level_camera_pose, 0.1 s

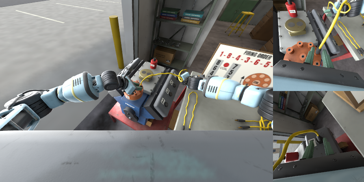R 381 528 553, 10 56 82, 57 65 -51, 32. L 15 434 373, 65 65 38, 51 0 -86, 26. Base. Head 0 52. Camera 1416, 0 79 62, 100 0 0
R595632388510556582557565449032 L504609343565565538551500414026 B500500500 E500500

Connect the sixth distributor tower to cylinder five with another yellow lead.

R596627383509557582570555454032 L501605342565565538551500414026
